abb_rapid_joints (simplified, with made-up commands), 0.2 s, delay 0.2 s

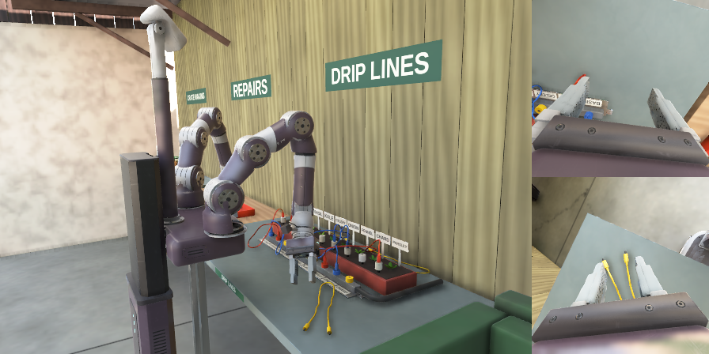R joints 7 37 15 132 -69 36 29, 242 -334 133, -34 -52 -79, -61 76 -24, 47. L joints 43 23 28 103 0 27 -43, 323 433 155, 0 0 -100, 0 100 0, 94. Torso joints 781. Base. Camera -346 -1278 636, 44 88 -17, 89 -46 -4
T_ROB_R: MoveAbsJ [6.9,37.1,14.9,132.1,-68.8,36.3,28.7], v10, fine, tool0;
T_ROB_R: g_MoveTo 47.1;
T_ROB_L: MoveAbsJ [43.0,22.7,27.7,103.0,0.1,26.8,-43.1], v10, fine, tool0;
T_ROB_L: g_MoveTo 94.0;
Set_torso [781.4];
Set_base [0.0,0.0,0.0];

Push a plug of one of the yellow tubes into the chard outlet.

T_ROB_R: MoveAbsJ [15.8,59.7,12.9,114.4,-59.3,45.3,12.1], v500, fine, tool0;
T_ROB_L: MoveAbsJ [43.0,22.6,27.7,103.0,0.0,26.7,-43.1], v10, fine, tool0;
Set_base [0.0,-0.1,0.0];
